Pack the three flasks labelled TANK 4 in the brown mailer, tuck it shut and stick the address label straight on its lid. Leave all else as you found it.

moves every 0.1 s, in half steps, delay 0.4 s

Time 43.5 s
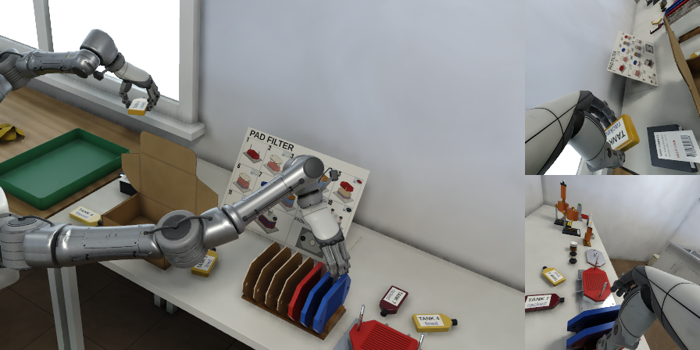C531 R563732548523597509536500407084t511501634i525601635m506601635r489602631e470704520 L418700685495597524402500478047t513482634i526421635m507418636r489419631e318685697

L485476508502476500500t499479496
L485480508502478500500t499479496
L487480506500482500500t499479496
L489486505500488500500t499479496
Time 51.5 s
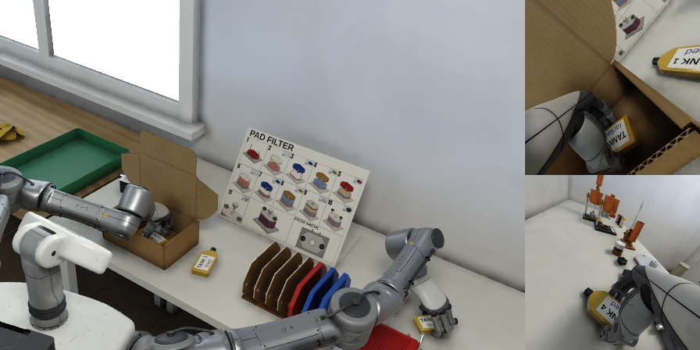C531 R635776542521597511547500412050t513517634i525586636m507582635r489579631e564724487 L441775612479597513447500415051t513485634i526419635m507416636r489419631e348721581

R479400508500486500500t501522496 L495440495i499496500r500499500
R456404513500478498500t501522496 L495414493
R431420522500472500500t501522496 L493402495
R414436528500466500500t501522496 L473404503498500498500e477446489
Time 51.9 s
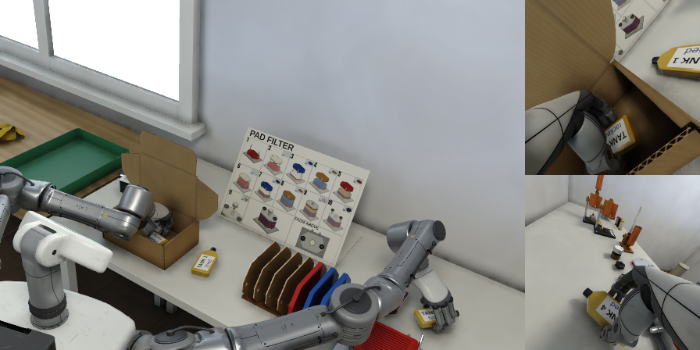C531 R634766543521597512549500413050t513517634i526585635m507581635r489577631e564718486 L441773612479597513447500415064t512490634i525410635m507410636r489407631e347720581

R408446531500464500500t501522496 L452416514497500496500t500501500i500499500m500498499r500499500e456450483
R401452532500464502500t501522496e500476482 L424446527497498494500t500503500i500497500m500497499r500497500
R399456532500466502500t501522496 L405476535495498491500m500497500
R395464532500466502500t501522496 L396494540493498489500
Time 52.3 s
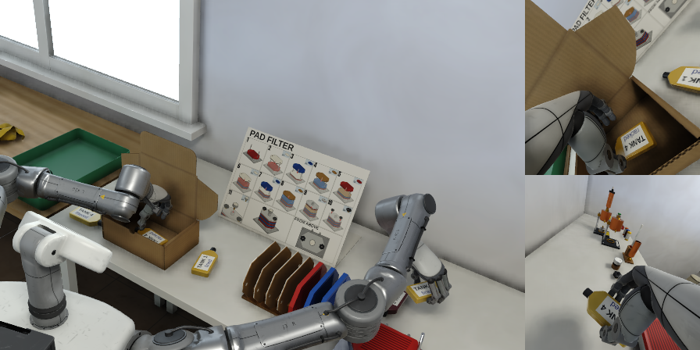C531 R622748548519597516565500424050t513517634i526585635m507581635r489577631e566711478 L439754611480597513447500415064t512489634i525409635m507410636r489408631e345709579

R394472529500466502500t501522496e496478498 L398502540493496489500
R394480527500466502500t501522496e496480502 L400508540495496491500
R394486525500466502500t501522496e493476505 L400516540495498491500
R392492525500466502500t501522496e493482511 L400524542495498489500
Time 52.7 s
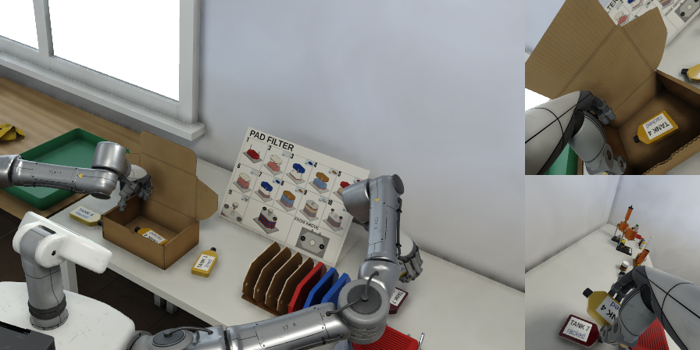C531 R601740555515597520582499443050t513517634i526585635m507581635r489577631e566706474 L421747618486599509447500415069t512492634i525406635m507406635r489406631e327706573

R390494525500468502500t501522496e492484513 L402528541493498489500
R388498525500468502500t501522496e489482521 L409530539495496491500
R390498525500468502500t501522496 L419528535497496492500
R390498525500468502500t501522496 L438522527497498494500
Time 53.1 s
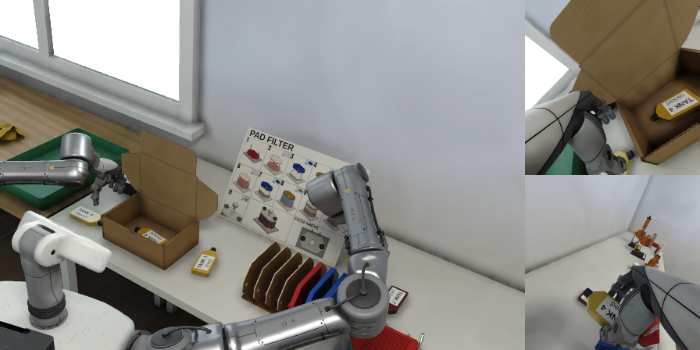C531 R576737561509597523595499468050t513517634i526585635m507581635r489577631e565701474 L398752628494600504449500414069t512492634i525406635m507406635r489406631e310709565

R390498525500468502500t501522496e484482536 L460514517
R392498523500468502500t501522496e481478538 L479506508500500498500
R392496523500468502500t501522496
R392498523500468502500t501522496
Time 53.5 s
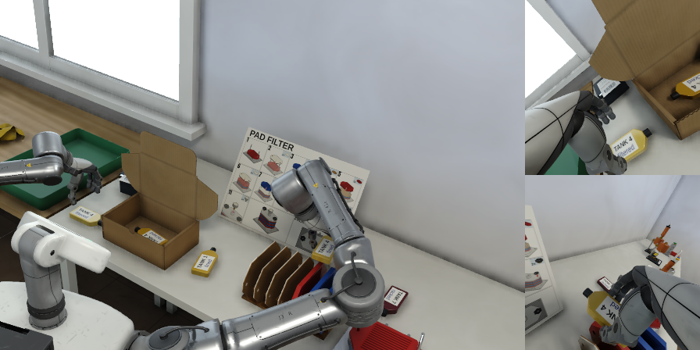C531 R553736567503597524600499490050t513517634i526585635m507581635r489577631e563698479 L383757635499600500451500413069t512492634i525406635m507406635r489406631e300711558

R394498523500468502500t501522496
R394496523500468502500t501522496
R392496523500468502500t501522496
R392498525502468502500t501522496
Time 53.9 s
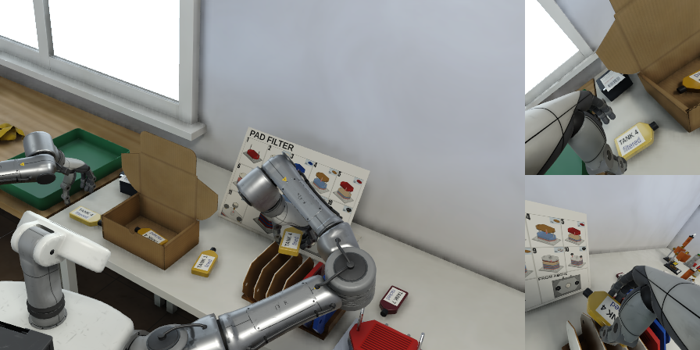C531 R532736572498597524599499511050t513517634i526585635m507581635r489577631e559695487 L381758636500600500451501413069t512492634i525406635m507406635r489406631e299711557

R394500527502468502500t501522496
R396502530500470500500t501522496
R397504532500470500500t501522496
R399506536500470502500t501522496
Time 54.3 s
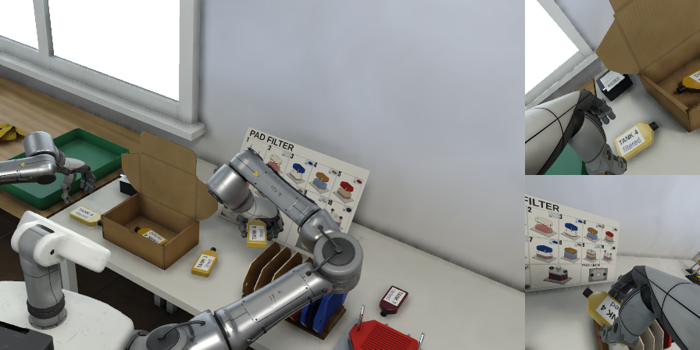C531 R509736577492597523594500534050t513517634i526585635m507581635r489577631e553695499 L381758636500600500451500413069t512492634i525406635m507406635r489406631e299711557

R402508541502472502500t501522496
R404512545502474502500t501522496
R406516547502474500500t501522496
R407518549502476500500t501522496
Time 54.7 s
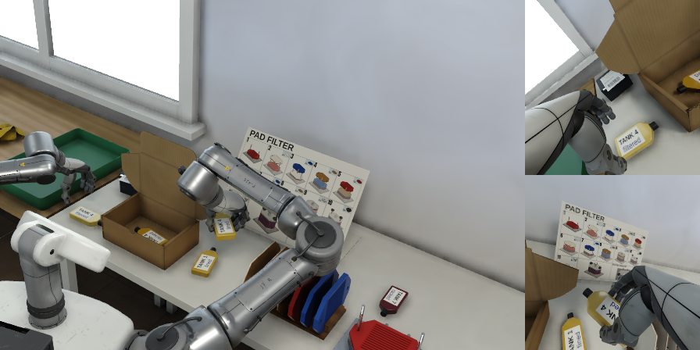C531 R487737585488597520584500554050t513517634i526585635m507581635r489577631e543695512 L381758636500600500451500413069t512492634i525406635m507406635r489406631e299711557

R409520553502476502500t501522496m500494498
R411520554502476502500t501522496
R413520554502478500500t501522496
R417520552502480500500t501522496
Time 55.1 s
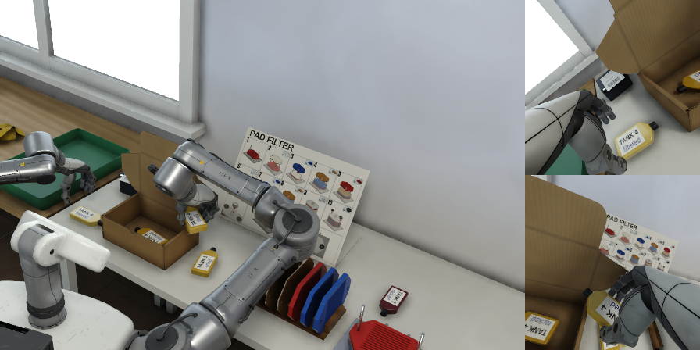C531 R466741595484597517573500569050t513517634i526585635m507581635r489577631e530697525 L381758636500600500451500413069t512492634i525406635m507406635r489406631e299711557

R424518549502480502500t501522496
R443514537502484502500t501522496
R465508524502490500500t501522496
R484502512t501522496
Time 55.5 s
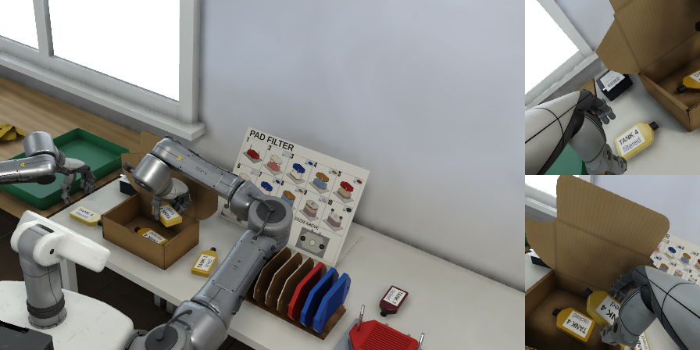C531 R446746607481597514560500580050t513517634i526585635m507581635r489577631e516700535 L381758636500600500451500413069t512492634i525406635m507406635r489406631e299711557

Rt501522496
Rt502522496
R504496497502500502500t502522496
Rt502522496
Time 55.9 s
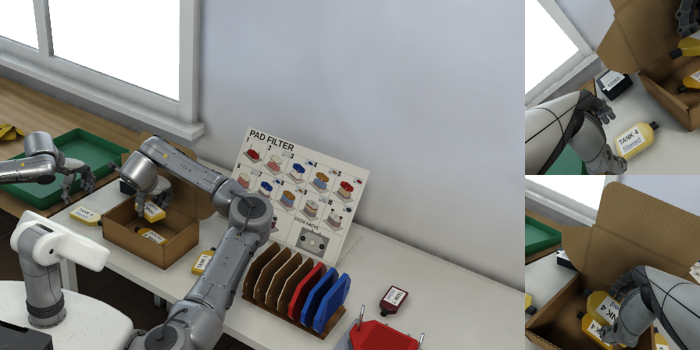C531 R437748613480597512553500585050t513517634i526585635m507581635r489577631e508703539 L381758636500600500451500413069t512492634i525406635m507406635r489406631e299711557

R502498498t502522496
Rt502522496
Rt502522496
Rt502522496 L502498496
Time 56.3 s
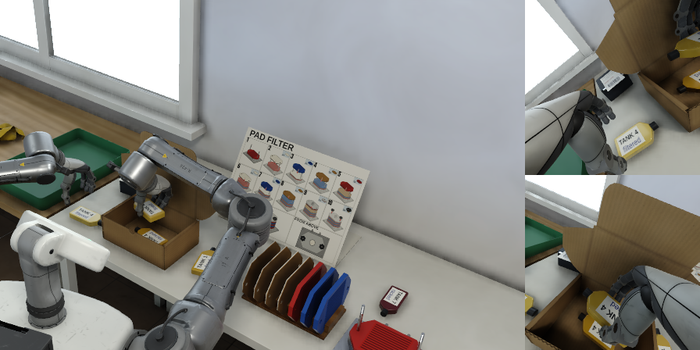C531 R437748613479597513553500585050t513517634i526585635m507581635r489577631e509703539 L381758636500600500451500413069t512492634i525406635m507406635r489406631e299711557

R504498497t502522496 L504496497
Rt502522496
Rt502522496
Rt502522496 L502498498
Rt502522496
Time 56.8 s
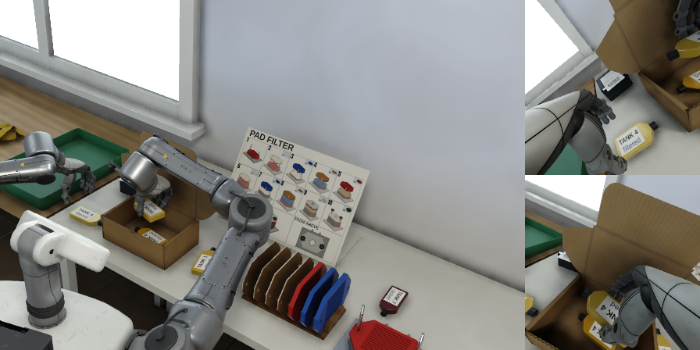C531 R437748613479597513553500585050t513517634i526585635m507581635r489577631e509703539 L381758636500600500451500413069t512492634i525406635m507406635r489406631e299711557

R502508498t502522496 L508512499
R502530498t502522496 L518538498
R502554500t502522496 L522558499
R502568502t502522496 L520566500500502500500
R502566500t502522496 L514562500t501495501i500505501m500504500r500504500
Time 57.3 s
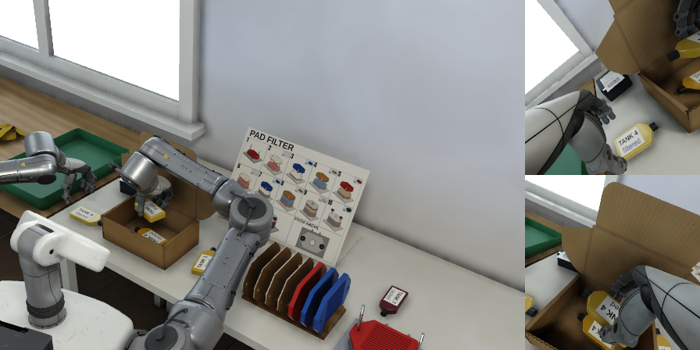C531 R438749613479597513553500585050t513517634i526585635m507581635r489577631e509703539 L382759636500600500451500413069t512492634i525406635m507406635r489406631e300712558

R500556498t502522496 L504550498t501492501i500508501m500507500r500507500
R500542496t501511499i499492499m500497499 L502532496t502489500i500511500m500510500r500510500
R500532496t500501500i500499500m500499500 L500514496t502490500i500511500m500511500r500511500
R502520498t500499500i500501500m500501500r500501500 Lt502491500i500511500m500511500r500511500
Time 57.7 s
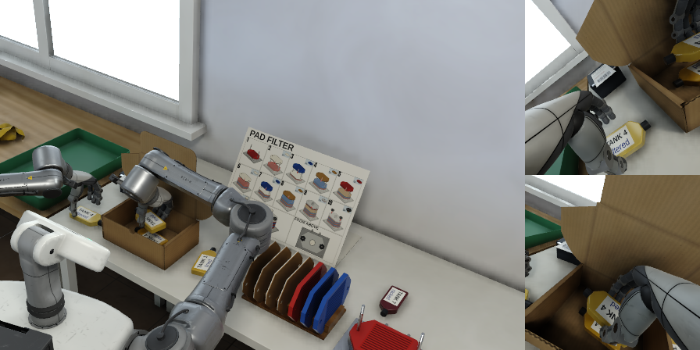C531 R438764614479597513553500584050t513517634i526585635m507581635r489577631e510710540 L386774636500600500450500413065t512490634i525408636m507408636r489407631e302719560

R502508498 Lt500499500i500502500m500500499r500505500
Rt500500499i500501500m500501500r500502500 Lt500489498i500504499m500499499r500501500
Ri500501500m500501500r500502500 Lt501480496i499507498m500500499r500502500
Rt499496500i500505500m500505500r500506500 Lt502478496i499510498m500504499
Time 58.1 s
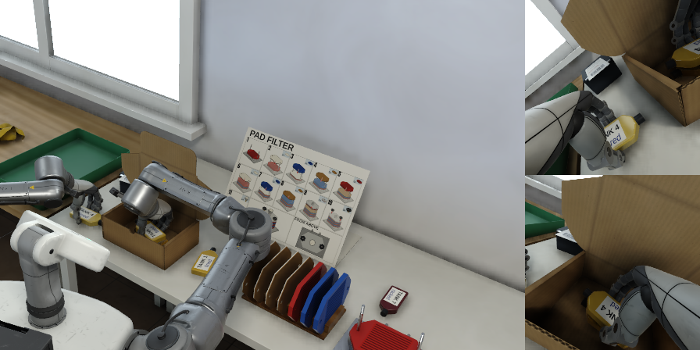C531 R438770614479597513553500585053t513515634i526586636m507582635r489578631e510714541 L386777636500600500450500413048t513483635i525419636m507419636r489419632e302721560

Rt499494500i499506500m500509500r500510500 Lt502478496i499514498m500508499r500503499
Rt499496501i499504500r500512500 L502482498t501478496r500504499
Rr500508500 L502456498t501478496e506476503
R500482496m499501500 L504426497t502478495
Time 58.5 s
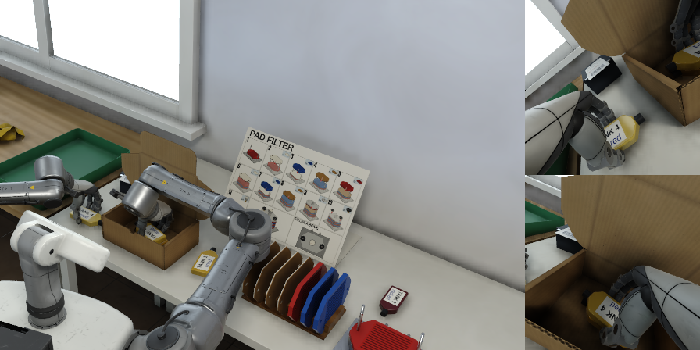C531 R438770614479597513553500585056t513514633i526588636m507584635r489580631e510714541 L386777636500600500450500413047t513481634i525418636m507417635r489418632e302721560

R501454494 L507402495t502477495
R501424492 L522396489t502477495
R501402490500500498500 L543404481t502478495
R518402484502498496500t500503500i500497500m500497500r500496500 L568426472500502502500t501478495i499513497
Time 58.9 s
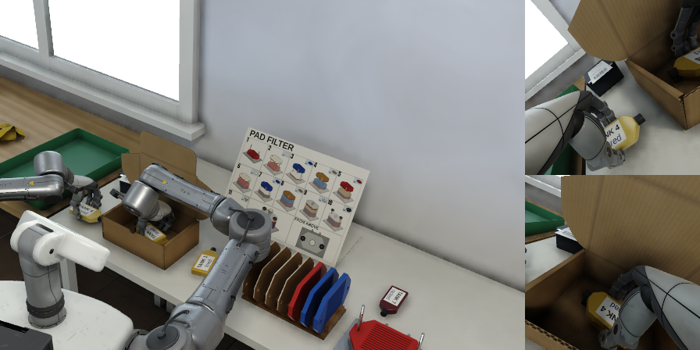C531 R438769614479597513553500585066t512510634i525592636m507591635r489592631e510714541 L386769636500600500450500413047t513481634i525419636m507418635r489418631e302717560

R548414474507492493500t501504500i500495500m500495500r500495500 L587452462500504502500t501478495e550482532
R573428465511488491500r500495500 L600476454t501477495e556488535
R585440460513486490500t501504500i500495500m500495500r500496500 L603490450500502500500t502477496
R589448460512486487500t501504500i500496500e581482443 L599498450500502500500t502477496
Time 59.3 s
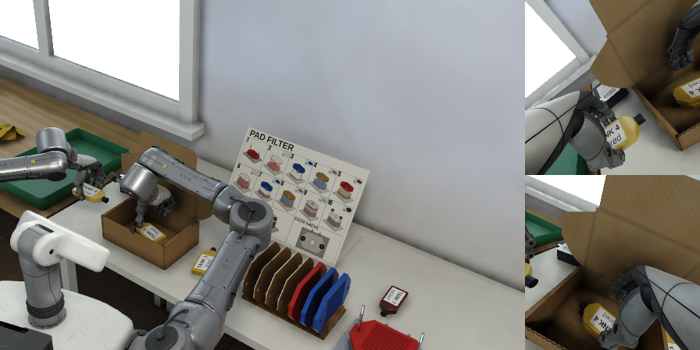C531 R439751612481597514553499585065t512510634i525592636m506591635r489591631e511703538 L394750633500600500449500414047t513481634i525419636m507418635r489418631e307710563

R589450460512486487500 L597502449t502477496
R591450461512486487500 L595502451500502498500t502477496
R592450459512486487500t500509499i500494500m500497500 L592502453500504498500t502477496
R592450459514486488500t500501500i500499500m501500500 L578502459t502477496
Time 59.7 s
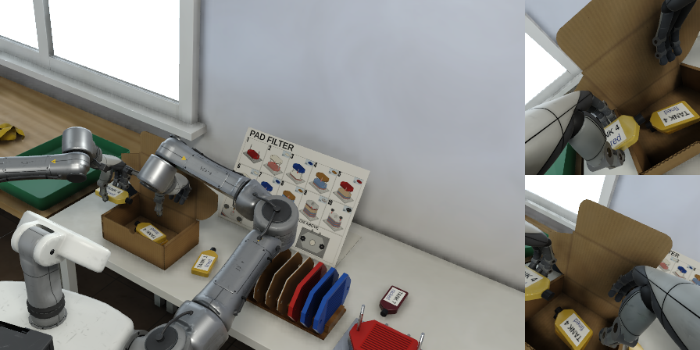C531 R456738605487597521544487589054t513515634i525585636m506585635r489585631e527696527 L415747623499600500448500415047t513482634i525419635m507418635r489418631e319708570

R590450459514486488500 L556502471t502477495
R589454466514484486500i500503500m500501500 L532500482t502477495
R587462478516482484500 Lt502477495
R568484508520480484500 Lt501477496
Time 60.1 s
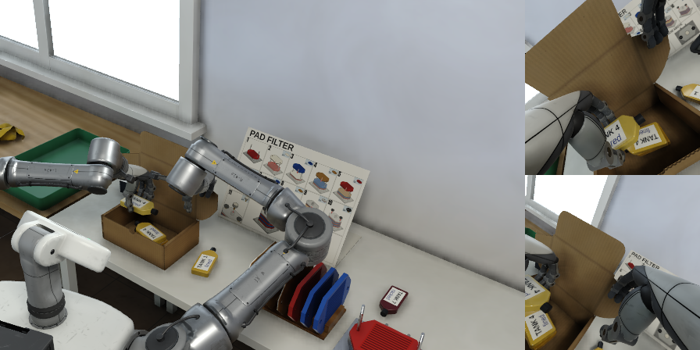C531 R476728597493595530533474591044t514521634i525581636m506582635r489585631e544693510 L434748614500600500447500416047t513482634i525419635m507418635r489418631e332709576

R537514547522480485500 Lt501478496
R505540573520482488500 L498500500t501478496
R486552579517484490500 Lt502477495
R480546566515488494500 Lt502477495
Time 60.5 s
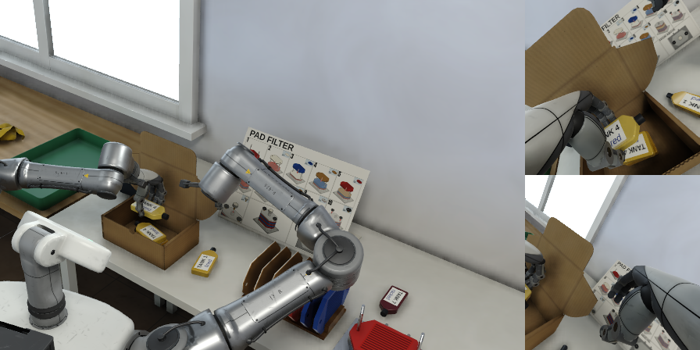C531 R494720594499591541517460590050t513518634i525584636m506584635r489585631e556694493 L439748612500600500446500416047t513481634i525419635m507418635r489418631e336710577

R482534546511492495500 Lt502477495
R487520527506496497500 Lt501477496
R493508511 Lt501478496
Lt501478496
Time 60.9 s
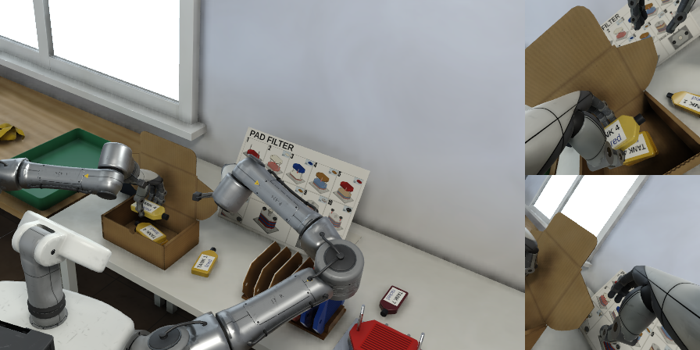C531 R494729609500586552503449586050t513518634i525584636m506584635r489585631e555702499 L439749612500600500446500416047t513482634i525419635m507418635r489418631e336710577

Lt501477495
Lt501477495
Lt501477495
Lt501477495
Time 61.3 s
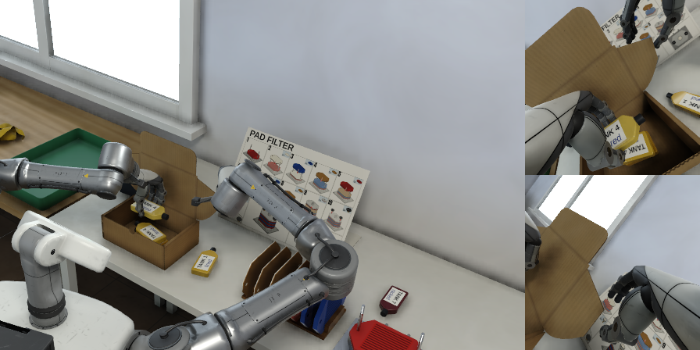C531 R492732613501584554501446584050t513518634i525584636m506584635r489585631e554704502 L439749612500600500446500416047t513482634i525419635m507418635r489418631e336710577

R494498499 L498498500t501477495
Lt501477495
Lt501478495
Lt501478495
Lt501477495
L498502498t501477496
L500526500t501477496e502512502
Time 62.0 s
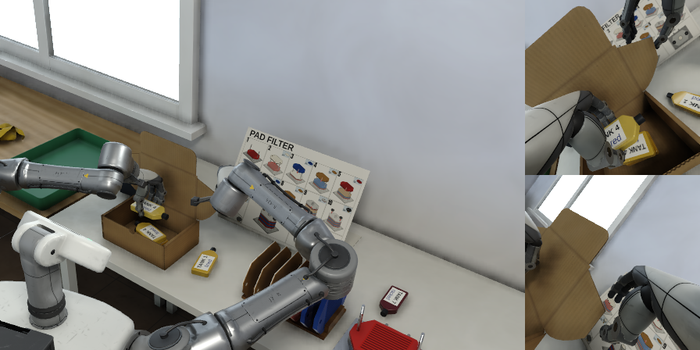C531 R492732614501584554501446584050t513518634i525584636m506584635r489585631e553704503 L438749612500600500446500416047t513482634i525419635m507418635r489418631e336710577

L500552502t501477496e505528505
L502564504t501477495e503534504
L502562502t501483497i499509499m500505499r500502500e503536504
L500550500t500494500i500503500m500502500r500501500e502536504
L498536498t500501500i500499500m500499500r500499500
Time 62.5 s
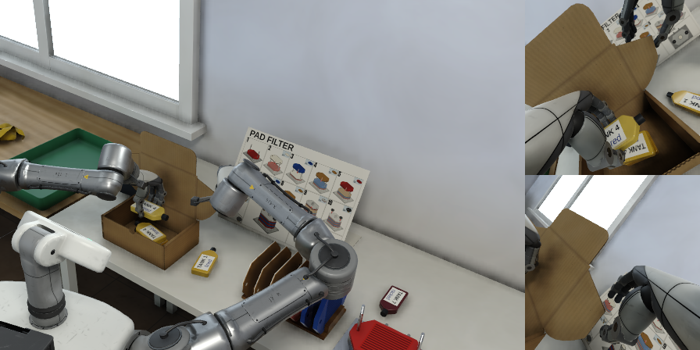C531 R492732613501584554501446584050t513518634i525584636m506584635r489585631e553704503 L439753612500600500446500416047t513482634i525419635m507418635r489418631e336712578

L498520498
Li500499500m500499500r500499500
Lt500500499i500499500m500499500r500499500
Lt500502500i500497500m500497500r500497500
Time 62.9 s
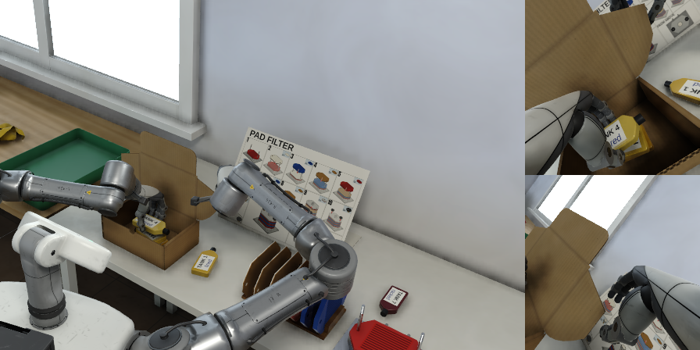C531 R492732613501584554501446584050t513518634i525584636m506584635r489585631e553704503 L439766613500600500446500416049t513483634i525418636m507418636r489418632e336719578

Lt499506500i500494500m500494500r500493500
L498492498t499505500i500494500m500494500
L498468498t500503500
L497438496
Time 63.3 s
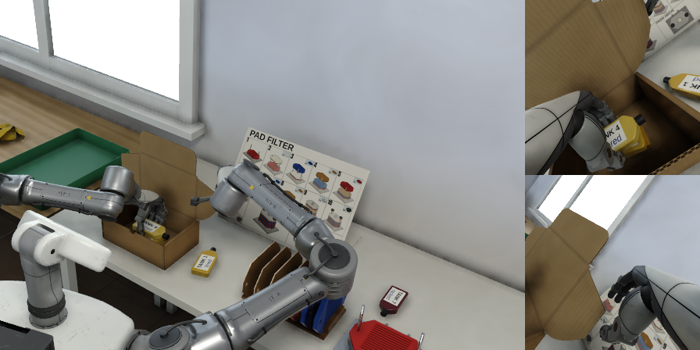C531 R492732613501584554501446584050t513518634i525584636m506584635r489585631e553704503 L439767613500600500446500416052t513484634i525416636m507416636r489416632e336720578

L497410494t500499500
L497392494t501497500i500502500m500502500r500502500
L500386498t501494500i500505500m500505500r500505500e513430492
L504386502500500502500e519434492
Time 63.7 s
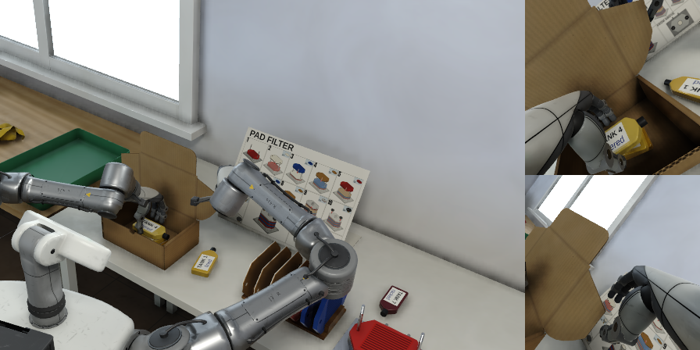C531 R492732614501584554501446584050t513518634i525584636m506584635r489585631e553704503 L439760613500600500446500416062t512489634i525410636m507410635r489410632e336716578

L505384507t501495500i500505500m500505500r500505500e525442493
L505384509t501496500i500505500m500505500r500505500e527446493
L505386507t501496500i500506500m500505500r500505500e531446492
L509386509t501496500i500506500m500505500r500505500e535446490
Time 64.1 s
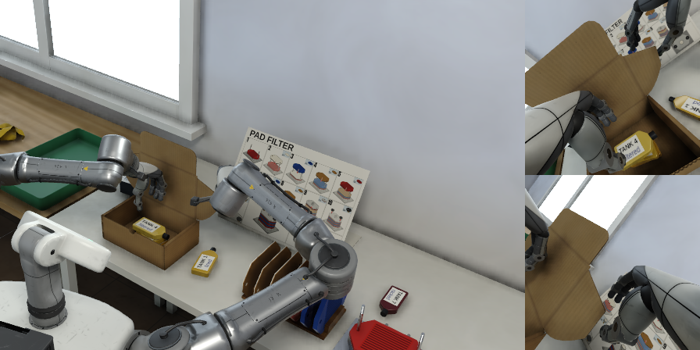C531 R492732613501584554501446584050t513518634i525584636m506584635r489585631e553705503 L439737613500600500446500416054t513484634i525414636m507414636r489414632e337702576

L514390520i500506500m500505500r500506500e545450491
L520396531t501497500i500506500m500505500r500506500e559454493
L532420548t501496500i500506500m500505500r500506500
L541446561i500506500m500505500r500506500
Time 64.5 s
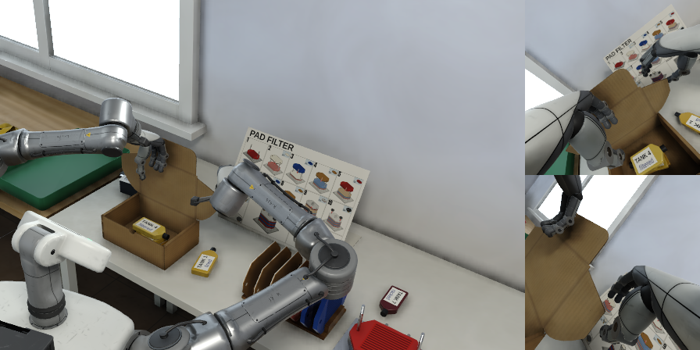C531 R492732613501584554501446584050t513518634i525584636m506584635r489585631e553704503 L440713615500600500446500416043t514480634i525421636m507420636r489420632e343690574

L538472555t501496500i500506500m500505500r500506500
L525490539t501496501i500506500m500506500r500506500
L510498519i500506500m500506500r500506500
L499500506t501496500i500506500m500506500r500506500
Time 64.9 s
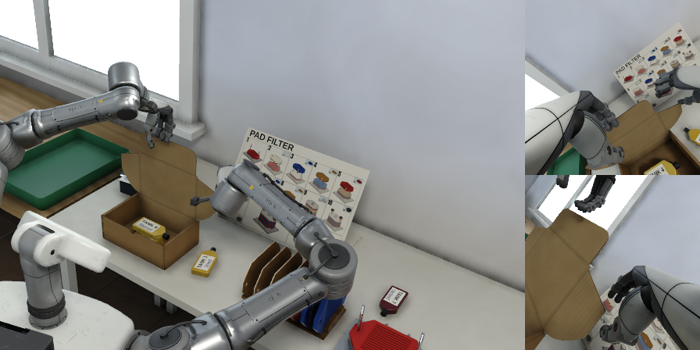C531 R492732613501584554501446584050t513518634i525584636m506584635r489585631e553704503 L448695626500600499446499416031t514475634i525429636m507427636r489428632e358682573

Lt501494500i500506500m500506500r500506500
Lt501494500i500506500m500506500r500506500
Lt501495500i500507500m500506500r500506500
Lt501494500i500506500m500506500r500506500
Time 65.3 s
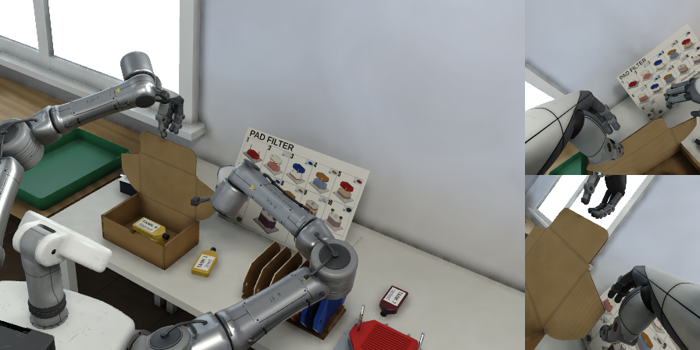C531 R492732613501584554501446584050t513518634i525584636m506584635r489585631e553704503 L451695630499600500446499416021t515471635i525435636m507433636r489435632e365682573

L498498498t501494500m500506500
Lt501494500
R498496498 L498502498t501494500
L498514498t501494500
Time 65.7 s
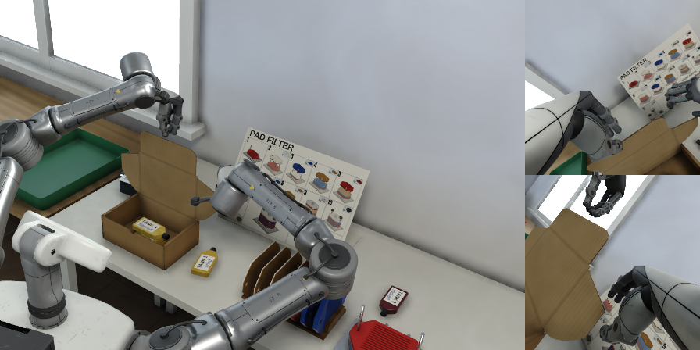C531 R492732613501584554501446584050t513518634i525584636m506584635r489585631e553704503 L451695631500600500446500416005t516464635i525443636m507442636r489443632e364682573

L498526498t501495500
R496498498 L498526498t500495498i499503498m500502499
L497522494t501493498i499505498
L490514485t501490496i498507497m499504498
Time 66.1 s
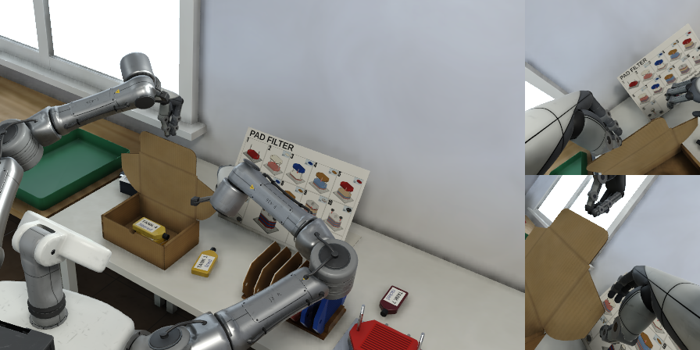C531 R492732613501584554501446584050t513518634i525584636m506584635r489585631e553704503 L451697631500600500446500416000t517457635i525445636m507445636r489444632e364683573

L483510474t501488496i498511497m499506498r499504500
L479514471t500494498i498508498m499505499e470504500
L479518471t500495498m500504499
L479524471t500494498
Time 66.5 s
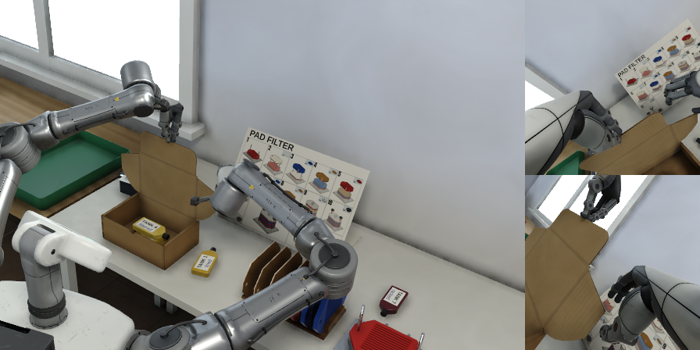C531 R492732613501584554501446584050t513518634i525584636m506584635r489585631e553704503 L450700629500600500446500416000t518455634i525445636m507445635r489444632e361685574

L479530471t501493498
L479536471
L481542474
L483544478
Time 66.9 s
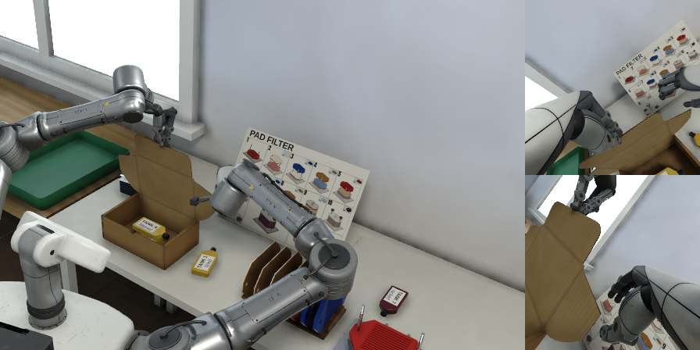C531 R492732613501584554501446584050t513518634i525584636m506584635r489585631e553704503 L446701622500600501446501416000t517457634i525448635m506448635r488448632e354685574

L484542480500500500500
L486542480502500498500
R498496498502500500500 L486546482507500495500
L488548486511500493500t501494498i500497500m500498500r500497500
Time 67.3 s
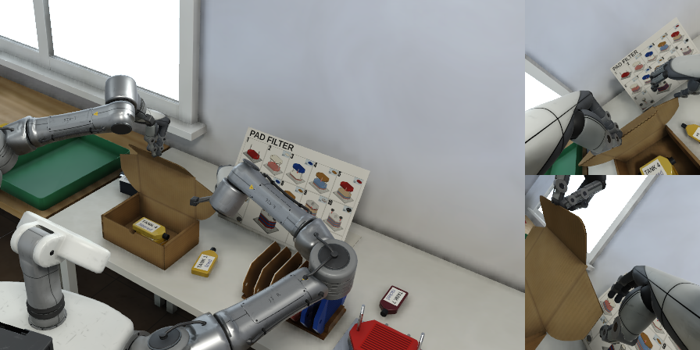C531 R492732613501584554501446584050t513518634i525584636m506584635r489585631e553704503 L442707617500600500446500416000t517458635i524450634m506448635r488448632e347688574

L489550489515500492500e464536502
L495550493518500488500t501492498i500499500m500498500e464534500
L496548498518500486500t501487496i500502499m500501500e468542502
L500546502520500486500t502485495i499503498
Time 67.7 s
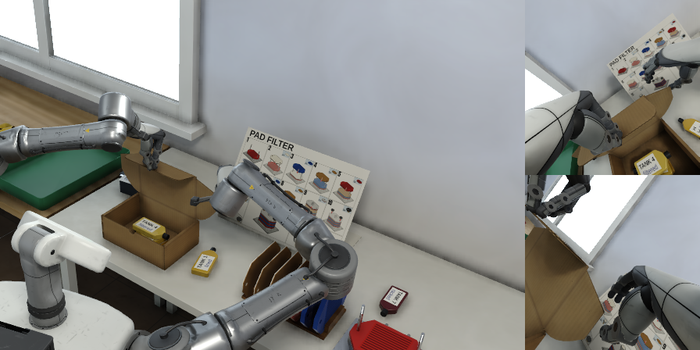C531 R492732613501584554501446584050t513518634i525584636m506584635r489585631e553705503 L440717614504600507447508416000t517459635i524449635m506448634r488447632e340693574

L503544506520500488500t501488496i500502499m500501500
L507540509518500488500t501490497i500501499
L505532509513500490500t501488496i500502499
L503518504t501490497i499501499
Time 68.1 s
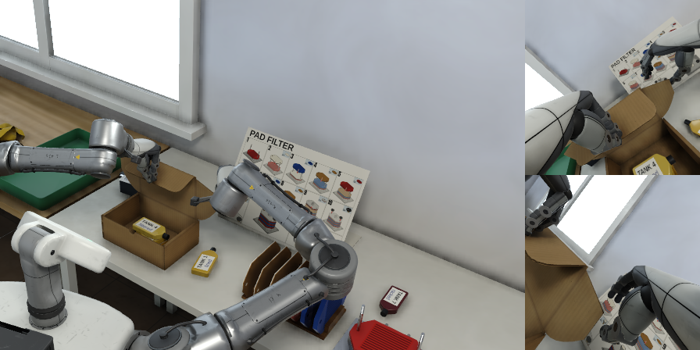C531 R492732613501584554501446584050t513518634i525584636m506584635r489585631e553705503 L440726614513597521448525418000t517458635i524449634m506448634r488445632e333701575

L496502498t501491497i500497501m500499500r500498500
L484478484502500500500t499501499i501490501m500490501r500490501
L465458476t497516500i502478502m501475503r500478501
L442446481t496525500i501475500m500474501r501475500
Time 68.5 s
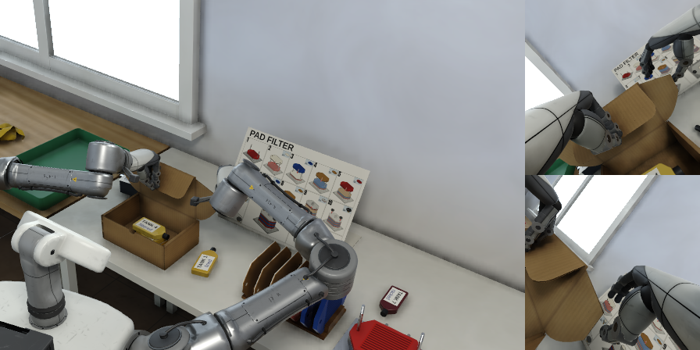C531 R492732613501584554501446584050t513518634i525584636m506584635r489585631e553705503 L441731616518594528450534420000t517458635i524449634m506448635r488445632e331709575

L422444497500502500500i500472500m500482499
R498498498 L415456522500508498500i499485499m499486498r500490499e423480454
L416474544502512496500i499494499m499490498e425496455
L424494565504518497500e436512462
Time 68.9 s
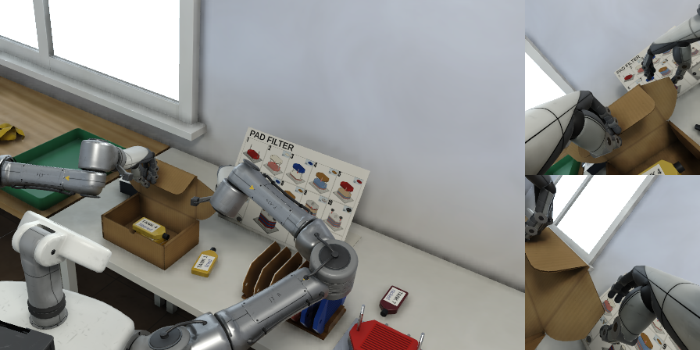C531 R492732613500584554501446584050t513518634i525584636m506584635r489585631e553705503 L433723613518594529449535421033t514474635i526426636m507424636r489422632e324705572

L432508578507522495500m500497500e449520470
L435514585507522493500m501502501
L439518585507522493500m501504502
L445520586507524493500m500504501
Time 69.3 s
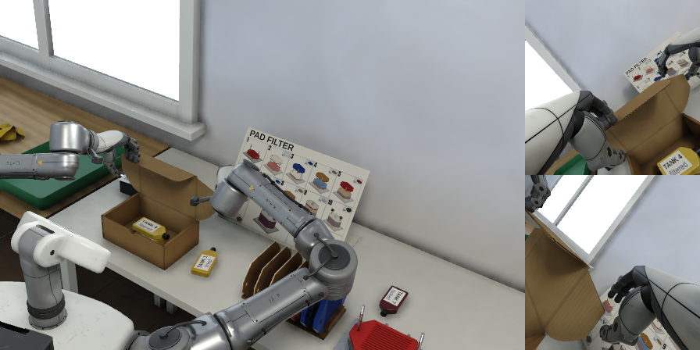C531 R492732613501584554501446584050t513518634i525584636m506584635r489585631e553705502 L418718621523593529443537426051t513482634i525416635m506413634r488416632e309703563

L457522587509526491500
L485528589509530491500
L516532583509530491500
L546534566507528491500
